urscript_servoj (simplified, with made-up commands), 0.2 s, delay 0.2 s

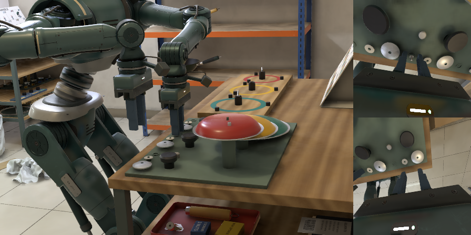R joints 72 87 -71 119 -91 91 -148, 351 -398 114, 1 0 -100, -1 -100 0, 30. L joints 85 -17 -100 71 -92 80 -91, 367 -177 30, 0 0 -100, 1 -100 0, 26. Torso joints 325. Base. Camera 869 -1471 461, -35 90 -28, 94 35 -6
right: servoj([1.2599, 1.5239, -1.2442, 2.0760, -1.5802, 1.5867, -2.5844])
right: rq_move(185)
left: servoj([1.4786, -0.3012, -1.7467, 1.2317, -1.6051, 1.3998, -1.5861])
left: rq_move(194)
set_torso([0.325])
set_base([0.000, 0.000, 0.0000])

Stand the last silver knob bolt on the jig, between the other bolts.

left: rq_move(254)
set_base([0.000, 0.000, 0.0001])
